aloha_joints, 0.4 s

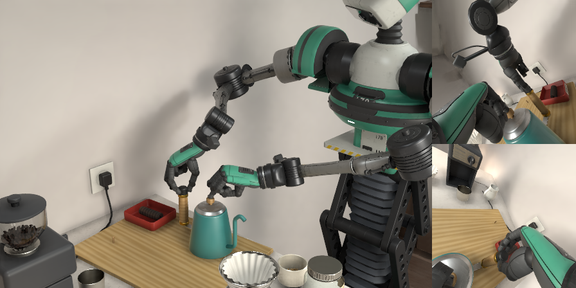R joints 38 65 -52 116 31 -87 88, 453 -329 160, 0 0 -100, 74 -67 0, 16, tips 11 30 123, 24 59 125, 6 63 125, -10 43 55, -22 42 50. L joints 75 10 -112 94 -24 -42 109, 440 -220 172, 44 -48 -76, -51 56 -65, 0, tips 21 -44 80, 17 -51 125, 6 -44 75, -10 -40 66, -22 -39 60. Torso joints 459. Base. Camera 1292 697 811, -64 -68 -37, -72 69 -1
[1.301, 0.167, -1.950, 1.637, -0.421, -0.737, 1.909, 0.00, 0.021, -0.044, 0.080, 0.017, -0.051, 0.125, 0.006, -0.044, 0.075, -0.010, -0.040, 0.066, -0.022, -0.039, 0.060, 0.658, 1.143, -0.902, 2.029, 0.535, -1.515, 1.529, 0.17, 0.011, 0.030, 0.123, 0.024, 0.059, 0.125, 0.006, 0.063, 0.125, -0.010, 0.043, 0.055, -0.022, 0.042, 0.050, 0.459, 0.000, 0.000, 0.000]

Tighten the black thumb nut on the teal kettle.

[1.293, 0.163, -1.956, 1.622, -0.421, -0.730, 1.911, 0.00, 0.021, -0.045, 0.080, 0.017, -0.048, 0.123, 0.006, -0.043, 0.075, -0.010, -0.040, 0.067, -0.022, -0.039, 0.059, 0.660, 1.137, -0.902, 2.023, 0.535, -1.521, 1.532, 0.23, 0.011, 0.026, 0.123, 0.024, 0.062, 0.125, 0.007, 0.066, 0.126, -0.010, 0.043, 0.056, -0.022, 0.042, 0.051, 0.459, 0.000, 0.000, 0.000]
